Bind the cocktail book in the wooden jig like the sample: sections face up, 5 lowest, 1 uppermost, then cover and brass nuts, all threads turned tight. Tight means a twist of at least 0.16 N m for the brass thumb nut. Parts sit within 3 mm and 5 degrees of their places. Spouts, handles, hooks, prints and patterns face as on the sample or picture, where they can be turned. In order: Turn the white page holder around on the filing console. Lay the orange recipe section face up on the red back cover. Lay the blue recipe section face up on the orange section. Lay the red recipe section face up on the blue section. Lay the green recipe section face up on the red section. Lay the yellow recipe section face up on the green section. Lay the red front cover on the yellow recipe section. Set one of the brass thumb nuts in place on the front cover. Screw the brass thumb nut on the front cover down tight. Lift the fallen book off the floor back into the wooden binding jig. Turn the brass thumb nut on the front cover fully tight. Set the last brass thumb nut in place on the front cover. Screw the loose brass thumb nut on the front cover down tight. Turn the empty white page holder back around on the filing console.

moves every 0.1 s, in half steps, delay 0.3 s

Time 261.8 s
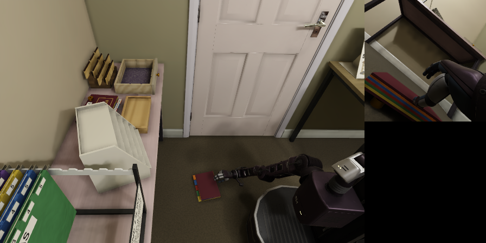C545 R571845447421559486442419489055t513505604i520573605m505573605r492534556l482533550e635785425

R500498500
R502500500500500498500
R510510498497502496500
R522524496492504491500
R534536496490508487500e527494530
R537538490488508486500e534492535
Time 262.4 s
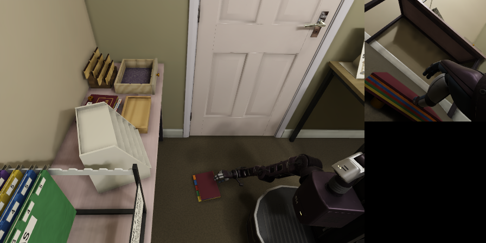C545 R571845447421559485441420490055t513505604i520573605m505573605r492534556l482533550e635785425

R533528489488506488500e542488544
R518508489490502491500e546484547
R501484494496498499500e549478549
R486460500503496504500e547474551
R475442506508494509500e544472547
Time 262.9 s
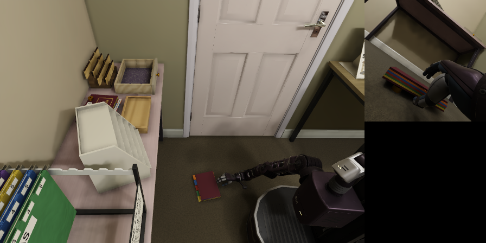C545 R579853446426565484434425500055t513505604i520573605m505573605r492534556l482533550e642784431

R470432513512494512500e537472541
R472436513514494512500e529478532
R478448512514494510500e520484521
R487468506
hold
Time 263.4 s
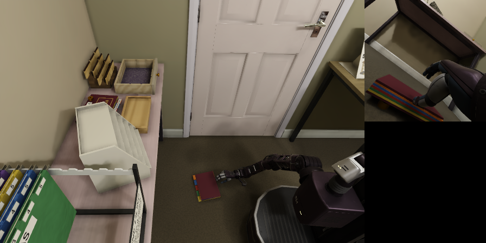C545 R574842447423562484438422494055t513505604i520573605m505573605r492534556l482533550e652778442

hold
hold
R500502500
R500512500e498514498
R500530500e498532498
R502548500e495548495
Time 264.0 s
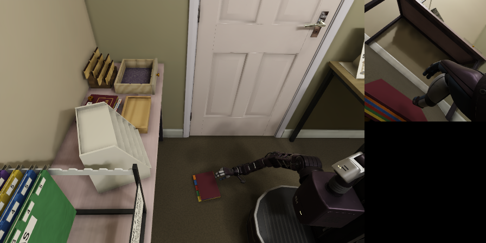C545 R572837448422561485440420489055t513505604i520573605m505573605r492534556l482533550e655776446

R500556500e490554491
R500552500e493552493
R500546500e496548499
R500544500e500546500
R500542500e500546502
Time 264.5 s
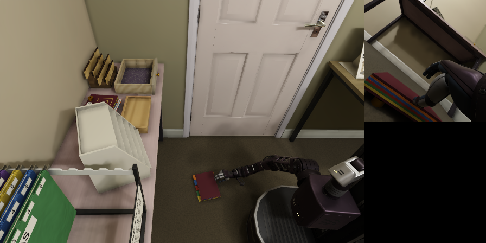C545 R572846448422560485440420489055t513505604i520573605m505573605r492534556l482533550e654783444

R500536500e508540509
Re512526512
hold
hold
hold
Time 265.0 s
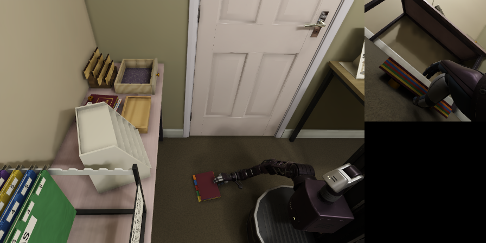C545 R572856448422560485441420489055t513505604i520573605m505573605r492534556l482533550e654794444

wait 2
R498502498
R494504499
R494508499
R496506499
R498504498
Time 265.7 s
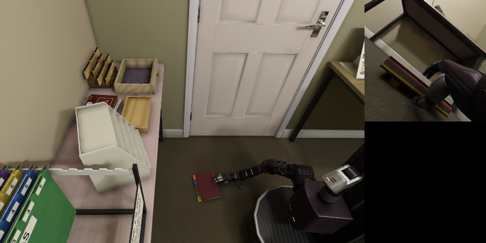C545 R572856448422560485440420489055t513505604i520573605m505573605r492534556l482533550e655795445

R500502500
R500504500
hold
R500500500
hold
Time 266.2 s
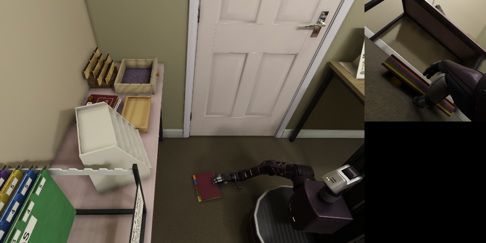C545 R571857448422560485441420489055t513506604i520573605m505573605r492534556l482533550e653796444

Rt500498500
Rt499498501
hold
Rt499497500
Rt499497500
R498500500
R496498499
R489498498t499496499
R485498496
R481500497500500502500
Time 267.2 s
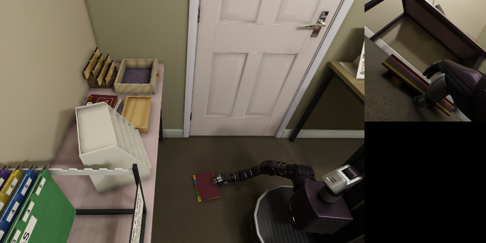C545 R571857448422561485440420489055t513506605i520573605m505573605r492534556l482533550e653796444

R481500497
R481500497
R485500496
R487500496t500499500
R489500496t500500501
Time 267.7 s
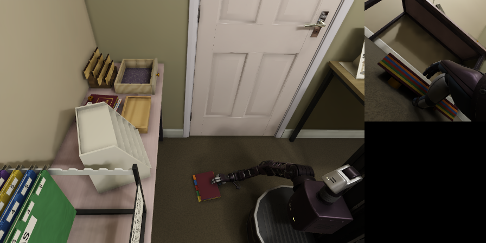C545 R567857447421560485441420489057t512504604i520573605m505573605r492534556l482533550e651797443

hold
hold
hold
R498500498
R496498499t501500500
R494498499
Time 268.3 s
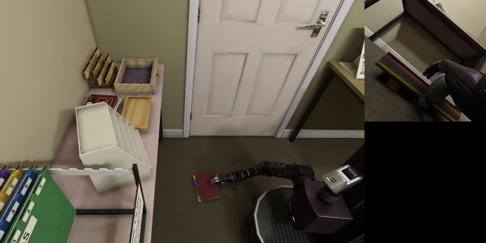C545 R565857447422560485441420489056t512504605i520573605m505573605r492534556l482533550e649797443

R491498497t501501500
R491500497
R491500497
R492500499t500502500
Rt500502500
R496498499
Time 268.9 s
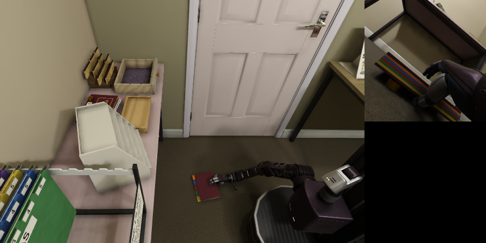C545 R564857446422560485441420489057t513504605i520573605m505573605r492534556l482533550e648797442

hold
Rt500502500
hold
hold
R500496500t500504500i500498500m500498500
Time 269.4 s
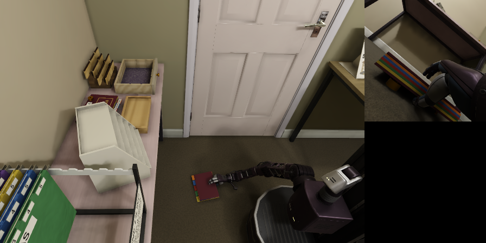C545 R563857446421560485441420489056t513504604i520573605m505573605r492534556l482533550e647797442

R500492500t500513500i500493500m500494500r500500498l500500499
R502486500t502528496i499486499m500487498l500500498
R500480500t502531494i499485499m500486497r500500497l501500498
R498476500t502527492i499488498m499489497l501501498
R498474500t499492501i501501500m500501501r500500502l500500501
R496472501502500498500t499489502m500502502r500500502
R492468499501500496500i501500501m500500502l500499502
